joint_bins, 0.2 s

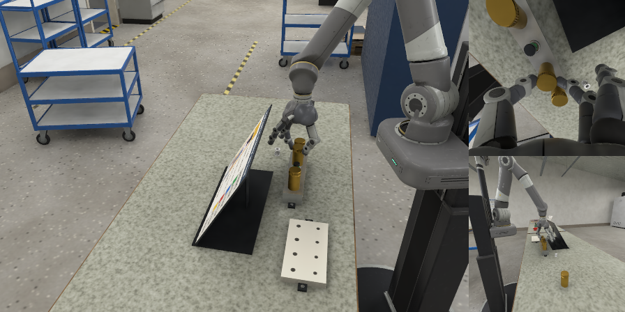R joints 58 18 35 136 -29 36 30, 390 -159 128, 0 0 -100, 69 -73 0, 33, tips 0 -29 175, 30 98 175, 0 27 178, -30 98 176. Torso joints 857. Base. Camera 652 1032 854, -3 -84 -54, -100 5 -2

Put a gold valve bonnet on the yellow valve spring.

126 130 126 128 126 125 131 30 128 128 128 128 128 128 128 128 128 128 128 128 128 128 128 128
